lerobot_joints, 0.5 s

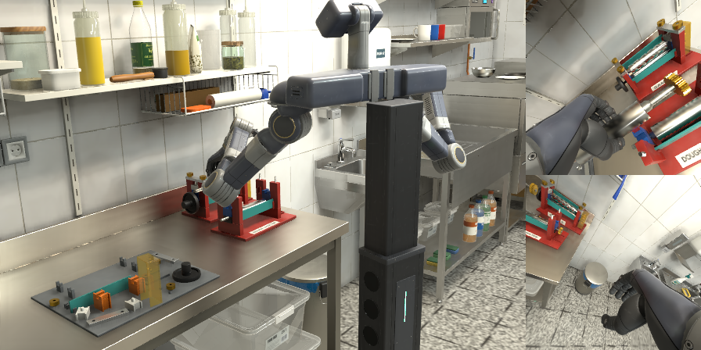R joints 100 53 -33 116 74 -114 -13, 282 -460 361, 0 0 -100, 100 0 0, 39, tips 15 20 125, 21 74 125, 4 75 126, -12 74 122, -28 76 109. L joints 33 49 -63 96 17 -92 51, 557 165 224, 0 0 -100, -97 -26 0, 33, tips 16 -23 124, 22 -71 125, 4 -71 126, -12 -70 122, -28 -66 109. Torso joints 784. Base. Camera -1162 1144 768, 80 -54 -26, -56 -83 -3
{"right_j1.pos": 100.2, "right_j2.pos": 52.6, "right_j3.pos": -32.8, "right_j4.pos": 115.5, "right_j5.pos": 74.3, "right_j6.pos": -114.5, "right_j7.pos": -13.0, "right_grip.pos": 41, "right_thumb_x.pos": 14.8, "right_thumb_y.pos": 19.7, "right_thumb_z.pos": 124.9, "right_index_x.pos": 20.9, "right_index_y.pos": 73.7, "right_index_z.pos": 125.1, "right_middle_x.pos": 3.7, "right_middle_y.pos": 74.6, "right_middle_z.pos": 125.6, "right_ring_x.pos": -12.4, "right_ring_y.pos": 74.2, "right_ring_z.pos": 122.1, "right_little_x.pos": -27.8, "right_little_y.pos": 76.4, "right_little_z.pos": 109.4, "left_j1.pos": 32.8, "left_j2.pos": 49.0, "left_j3.pos": -62.6, "left_j4.pos": 96.1, "left_j5.pos": 16.7, "left_j6.pos": -92.4, "left_j7.pos": 50.9, "left_grip.pos": 34, "left_thumb_x.pos": 15.7, "left_thumb_y.pos": -23.0, "left_thumb_z.pos": 124.1, "left_index_x.pos": 21.7, "left_index_y.pos": -70.7, "left_index_z.pos": 125.2, "left_middle_x.pos": 3.6, "left_middle_y.pos": -70.5, "left_middle_z.pos": 125.8, "left_ring_x.pos": -12.5, "left_ring_y.pos": -70.2, "left_ring_z.pos": 122.1, "left_little_x.pos": -27.6, "left_little_y.pos": -66.1, "left_little_z.pos": 108.8, "t1.pos": 784.5, "forward.pos": 0.0, "left.pos": 0.0, "turn_left.pos": 0.0}

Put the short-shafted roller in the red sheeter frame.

{"right_j1.pos": 100.3, "right_j2.pos": 52.7, "right_j3.pos": -32.6, "right_j4.pos": 115.5, "right_j5.pos": 74.5, "right_j6.pos": -114.6, "right_j7.pos": -13.0, "right_grip.pos": 41, "right_thumb_x.pos": 14.7, "right_thumb_y.pos": 19.7, "right_thumb_z.pos": 124.9, "right_index_x.pos": 20.9, "right_index_y.pos": 73.8, "right_index_z.pos": 125.1, "right_middle_x.pos": 3.6, "right_middle_y.pos": 74.4, "right_middle_z.pos": 125.6, "right_ring_x.pos": -12.4, "right_ring_y.pos": 74.0, "right_ring_z.pos": 122.0, "right_little_x.pos": -27.8, "right_little_y.pos": 75.9, "right_little_z.pos": 109.4, "left_j1.pos": 10.8, "left_j2.pos": 53.7, "left_j3.pos": -61.9, "left_j4.pos": 79.7, "left_j5.pos": 13.5, "left_j6.pos": -89.8, "left_j7.pos": 63.9, "left_grip.pos": 18, "left_thumb_x.pos": 15.8, "left_thumb_y.pos": -68.0, "left_thumb_z.pos": 103.2, "left_index_x.pos": 20.0, "left_index_y.pos": -43.9, "left_index_z.pos": 116.0, "left_middle_x.pos": 4.2, "left_middle_y.pos": -55.3, "left_middle_z.pos": 120.4, "left_ring_x.pos": -11.7, "left_ring_y.pos": -61.8, "left_ring_z.pos": 119.8, "left_little_x.pos": -26.7, "left_little_y.pos": -64.1, "left_little_z.pos": 108.4, "t1.pos": 784.2, "forward.pos": 0.0, "left.pos": 0.0, "turn_left.pos": 0.0}
